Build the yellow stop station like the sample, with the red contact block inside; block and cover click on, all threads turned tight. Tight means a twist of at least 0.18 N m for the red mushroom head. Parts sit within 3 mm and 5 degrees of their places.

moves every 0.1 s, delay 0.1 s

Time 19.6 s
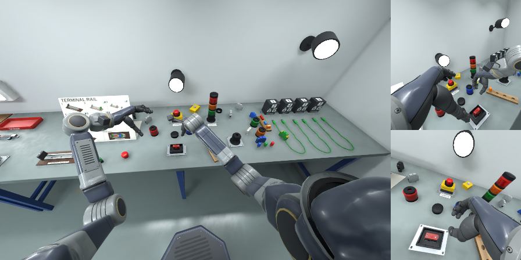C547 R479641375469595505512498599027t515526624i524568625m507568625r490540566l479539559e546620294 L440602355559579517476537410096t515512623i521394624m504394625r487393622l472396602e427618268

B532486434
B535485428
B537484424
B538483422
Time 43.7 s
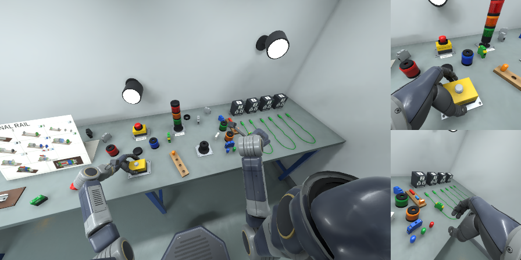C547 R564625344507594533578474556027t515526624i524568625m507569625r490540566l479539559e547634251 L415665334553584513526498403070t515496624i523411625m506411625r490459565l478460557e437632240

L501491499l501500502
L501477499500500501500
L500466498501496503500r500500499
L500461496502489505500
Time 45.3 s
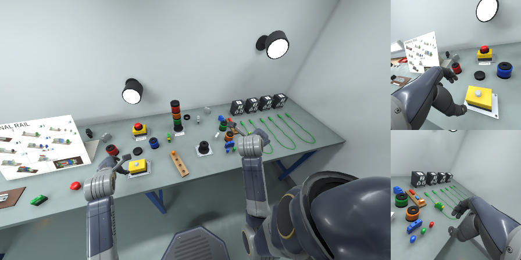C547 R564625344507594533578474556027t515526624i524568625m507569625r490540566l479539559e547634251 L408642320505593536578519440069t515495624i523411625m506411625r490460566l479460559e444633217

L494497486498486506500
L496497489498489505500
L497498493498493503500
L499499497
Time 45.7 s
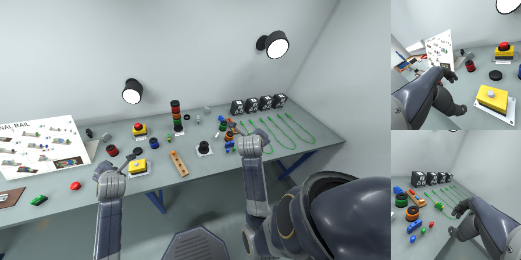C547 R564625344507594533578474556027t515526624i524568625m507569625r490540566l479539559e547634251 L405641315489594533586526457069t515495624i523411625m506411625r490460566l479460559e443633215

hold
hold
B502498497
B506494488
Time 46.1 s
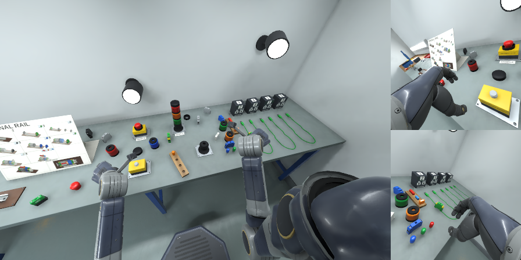C547 R564625344507594533578474556027t515526624i524568625m507569625r490540566l479539559e547634251 L404641314487594531587526458069t515495624i523411625m506411625r490460566l479460559e443633215

B513487474
L502500501 B520480461
B526473449
B530468440
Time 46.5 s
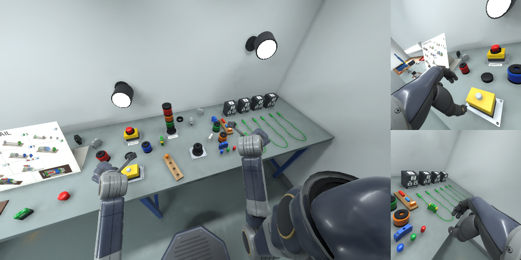C547 R565624345508594534578473556027t515526624i524568625m507569625r490540566l479539559e548634253 L405641315488594532587526458069t515495624i523411625m506411625r490460566l479460559e444633217

B533464433
B535462428
B536460425
B536460426
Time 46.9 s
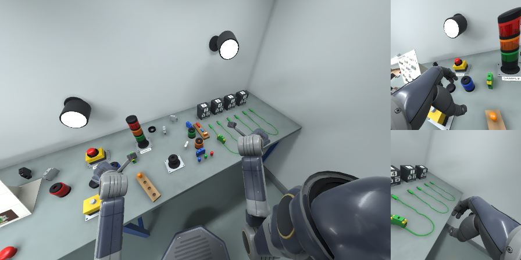C547 R565625344507594533578474556027t515526624i524568625m507569625r490540566l479539559e547634251 L404641314487594531587526458069t515495624i523411625m506411625r490460566l479460559e443633215

B534462429
B532466434
B528470442
L499499497501500500500 B524475452
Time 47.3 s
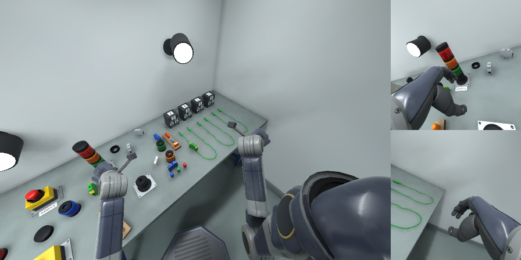C547 R564625343507594533578474557027t515526624i524568625m507569625r490540566l479539559e546634250 L404641313487594531587526458069t515495624i523411625m506411625r490460566l479460559e443633214

B518481464
B512488477
B505495490
hold
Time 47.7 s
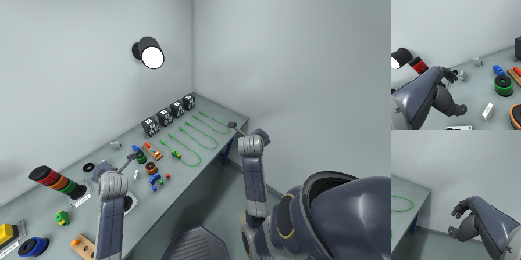C547 R564625343507594533578474557027t515526624i524568625m507569625r490540566l479539559e546634250 L404641313487594532587526458069t515495624i523411625m506411625r490460566l479460559e442633213

hold
hold
hold
hold
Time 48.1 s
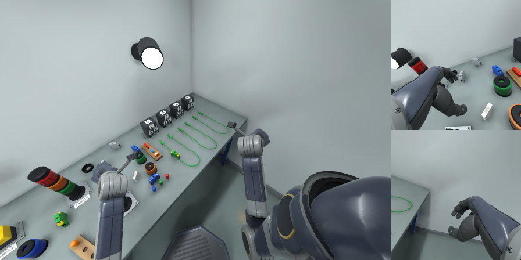C547 R565624344507594534578474556027t515526624i524568625m507569625r490540566l479539559e547634252 L404641314487594532587526458069t515495624i523411625m506411625r490460566l479460559e444633215

hold
hold
hold
hold
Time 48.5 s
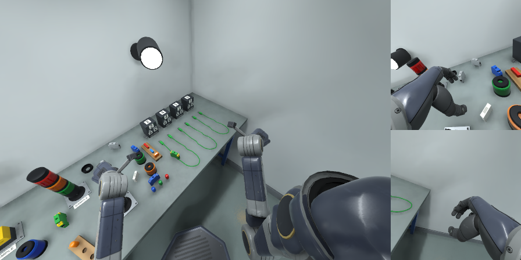C547 R564625344507594533578474557027t515526624i524568625m507569625r490540566l479539559e547634251 L404641314487594532587526458069t515495624i523411625m506411625r490460566l479460559e443633215

L490497508500496498500
L479496517499492497500
L469499525499490496500
L462503529499489495500
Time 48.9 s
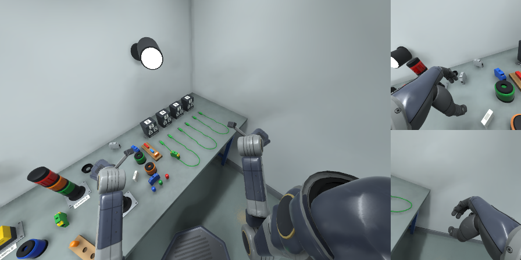C547 R564625344507594534578474556027t515526624i524568625m507569625r490540566l479539559e547634251 L400640318488594531590524463069t515495624i523411625m506411625r490460566l479460559e442634223

L458504529500488494500
L457504526501488495500
L455505523501489496500
L453505519501489496500
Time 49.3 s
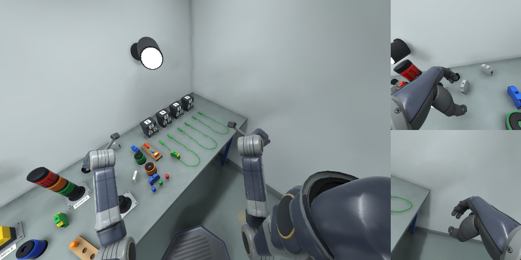C547 R564625344507594533578474557027t515526624i524568625m507569625r490540566l479539559e547634251 L383642330491596528597516479069t515495624i523411625m506411625r490460566l479460559e438631243

L451504513501490496500
L449503506501490496500
L448502499501490496500
L449503495501491496500
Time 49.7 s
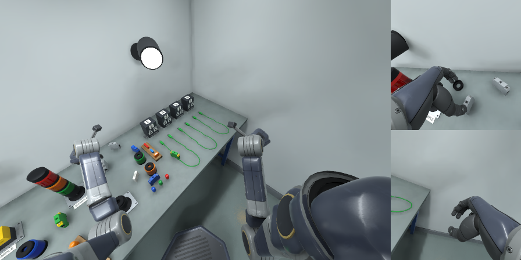C547 R564625344507594533578474556027t515526624i524568625m507569625r490540566l479539559e547634251 L362644337493596527599509495069t515495624i523411625m506411625r490460566l479460559e431625258

L454512493502490496500
L462521493502490497500
L477526495501491498500
L491524497501494498500
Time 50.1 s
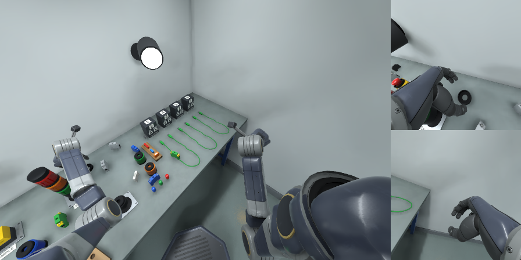C547 R565624344507594533578474556027t515526624i524568625m507569625r490540566l479539559e547634251 L342650335495596528600502509069t515495624i523411625m506411625r490460566l479460559e422619265

L499514499501497499500
L500504499
L501500499
hold
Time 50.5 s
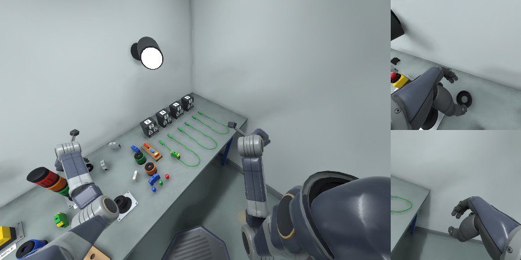C547 R565625344507594533578474556027t515526624i524568625m507569625r490540566l479539559e547634251 L339656335496596529599500515069t515495624i523411625m506411625r490460566l479460559e420618266

hold
hold
L501499499
L501498499
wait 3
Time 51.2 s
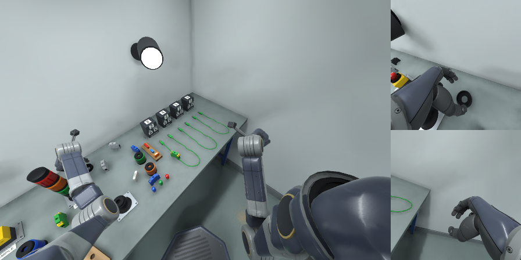C547 R565624344507594533578474556027t515526624i524568625m507569625r490540566l479539559e547634251 L339656335496596529599500515069t515495624i523411625m506411625r490460566l479460559e421618266

L501512500
L501524500
L501531500
L501530500
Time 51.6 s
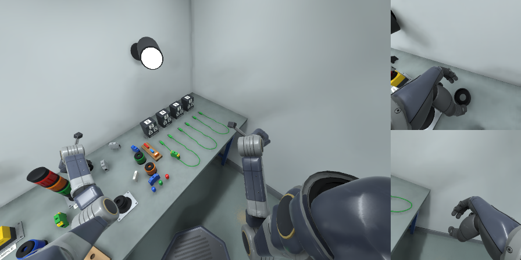C547 R565625344507594533578474556027t515526624i524568625m507569625r490540566l479539559e547634251 L339663335496596528599500515069t515495624i523411625m506411625r490460566l479460559e421618265

L501525499
L500517499
L500508499
hold
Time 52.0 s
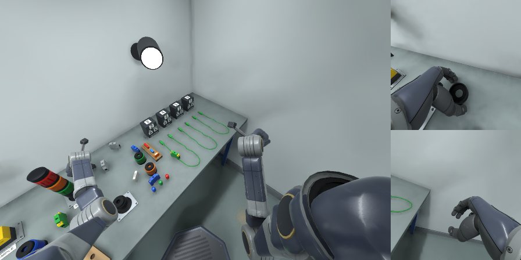C547 R565624344507594533578474556027t515526624i524568625m507569625r490540566l479539559e547634251 L339673335496596529599500515068t515495624i523411625m506412625r490460566l479460559e420618265

hold
Lt500495500i501506500m500505500
hold
Lt500495500i500506500
Lt500495500i500505500m500505500
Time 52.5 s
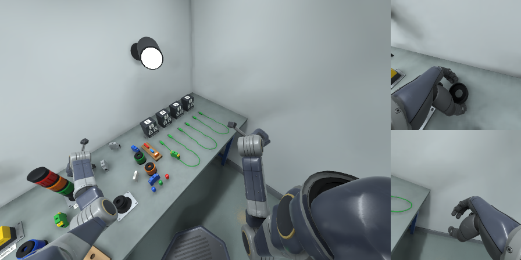C547 R564625344507594533578474556027t515526624i524568625m507569625r490540566l479539559e547634251 L339673335495596529599500515062t515492624i524416625m506414625r490460566l479460559e420618265

Lt500495500i500505500m500505500
Li500505500
L501500499t500496500i500505500m500505500
Lt500501500i500499500
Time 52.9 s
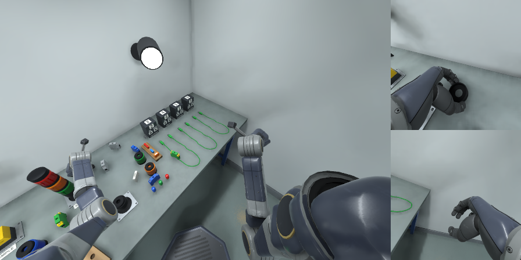C547 R565625344507594533578474556027t515526624i524568625m507569625r490540566l479539559e547634251 L339673335495596528599500515052t515487624i524421625m507418625r490460566l479460559e420618265

Li500499500m500505500
Lm500504500
Lt500498500i500501500m499500500
Lt500492500i499504500m499501500r500500499l500500499
Lt501486499i499506500m499504500r500500497l500500497
Lt501484498i499507499m500506499
Lt500486498r500500497
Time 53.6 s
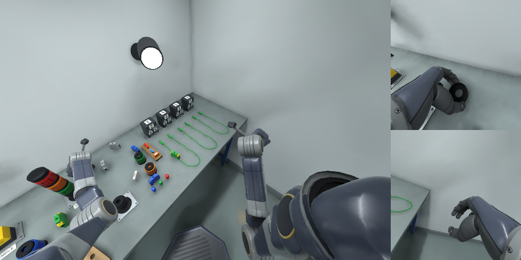C547 R564625344507594533578474556027t515526624i524568625m507569625r490540566l479539559e547634251 L339673335495596528599500515050t515486625i524422625m506421625r490460565l479460558e420618264

Lt500486498i499509499m500508499r500500497l501499498
Lr500500497l501499498
Lr500500497l501499498
Lr500500497l500500498
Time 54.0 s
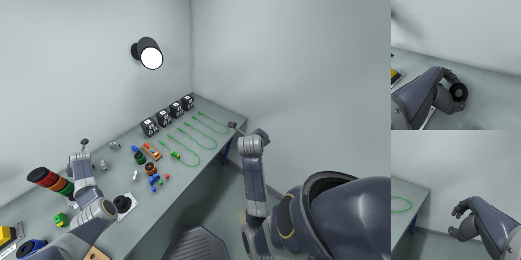C547 R565625344507594533578474556027t515526624i524568625m507569625r490540566l479539559e547634251 L339673335495596528599500515048t515485624i524422625m506421625r490460562l479460555e420618265

L501491499
L501475499t501485498r500499497l500500498
L501459500501502500500
L503450498500505500500
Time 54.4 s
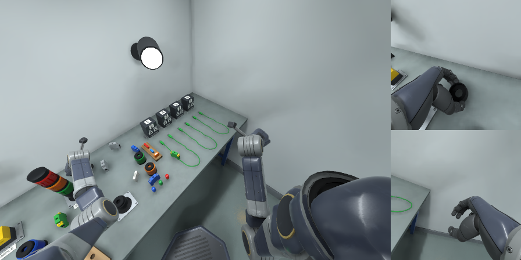C547 R565625344507594533578474556027t515526624i524568625m507569625r490540566l479539559e547634251 L340669335496596528599500515048t515485624i524423625m506422625r491460559l479459553e421619264

L511449495500508500500r499499499l500499499
L521453493500511500500
L532463489500512500500
L541474486500512500500r500499499l500500499
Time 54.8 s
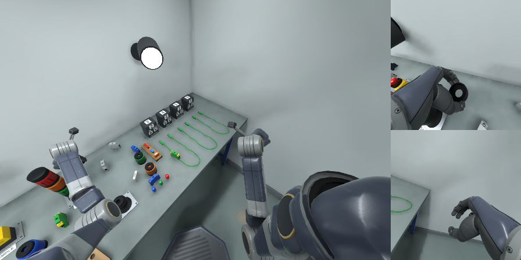C547 R565624344507594533578474556027t515526624i524568625m507569625r490540566l479539559e547634251 L345648334499596529600500504048t515485624i524423625m506422625r490459557l479459552e423620263

L547482485500512500500
L548485484500512500500
L548485484499512499500
L549485484499512499500
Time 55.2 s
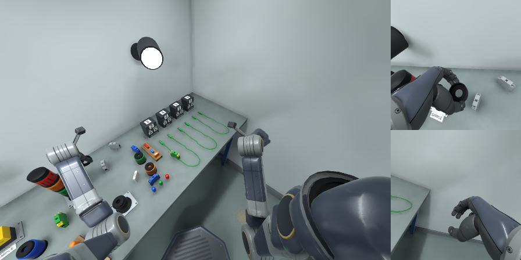C547 R564625344507594533578474556027t515526624i524568625m507569625r490540566l479539559e547634251 L363638327503596529599501486048t515485624i524423625m506422625r490458556l478459551e431627254

L549486484500511500500
L548486484500511500500
L548486484500511499500
L548486485500511499500
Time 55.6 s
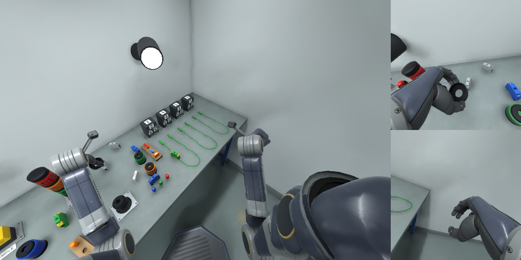C547 R564625344507594533578474556027t515526624i524568625m507569625r490540566l479539559e547634251 L384632320508596528595501469048t515485624i524423625m506422625r490458556l478459551e437631244

L541488487500510499500
L532490490499508499500
L520494493499505500500
L509497497500502500500
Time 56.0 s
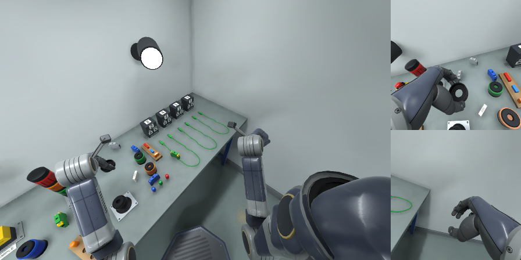C547 R564625344507594533578474556027t515526624i524568625m507569625r490540566l479539559e547634251 L402627315513596526590500456048t515485624i524423625m506422625r490458556l478459551e440633238

hold
hold
hold
hold
hold
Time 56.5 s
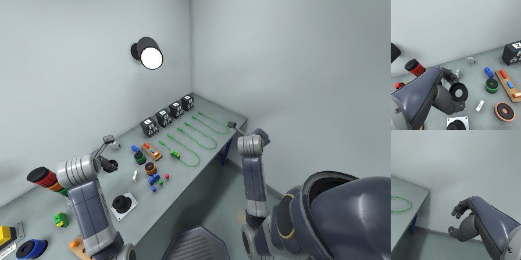C547 R564625344507594533578474556027t515526624i524568625m507569625r490540566l479539559e547634251 L404626314513596526589500454048t515485624i524423625m506422625r490458556l478459551e440633237

L499500499
hold
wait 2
B499502503
B496507512
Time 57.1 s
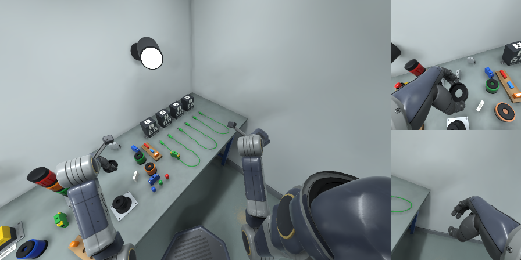C547 R564625344507594533578474556027t515526624i524568625m507569625r490540566l479539559e547634251 L404626314513596526589500455048t515485624i524423625m506422625r490458556l478459551e440633237

B491514526
B485521539
B480527550
B477532560
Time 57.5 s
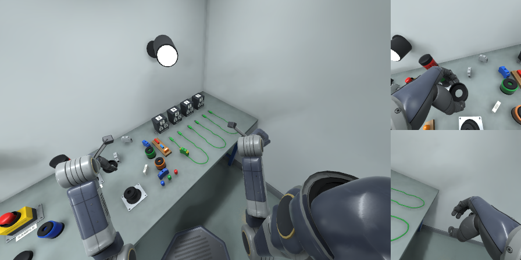C547 R564625343507594533578474557027t515526624i524568625m507569625r490540566l479539559e548633250 L404626313513596525589500455048t515485624i524423625m506422625r490458556l478459551e441633238

B474535568
B472537572
B471538574
B471539574
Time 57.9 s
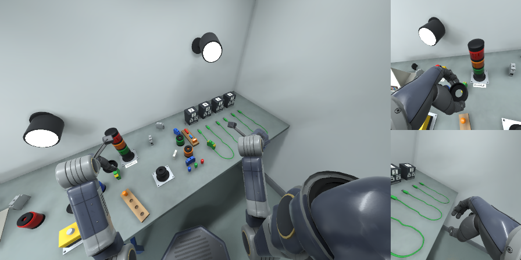C547 R565625343507594533578474557027t515526624i524568625m507569625r490540566l479539559e550634251 L404626314513596526589500455048t515485624i524423625m506422625r490458556l478459551e443633240

B472537571
B475534566
B478530558
B482525548
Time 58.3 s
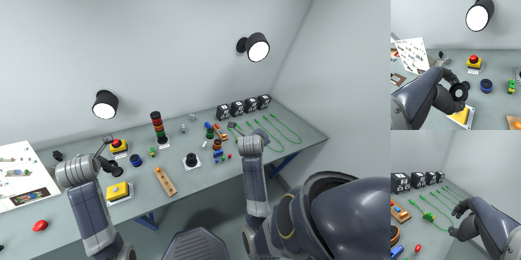C547 R565624344508594534578473556027t515526624i524568625m507569625r490540566l479539559e550634252 L405626314513596526589500454048t515485624i524423625m506422625r490458556l478459551e443633240

B486519536
B491513523
B497506510
hold
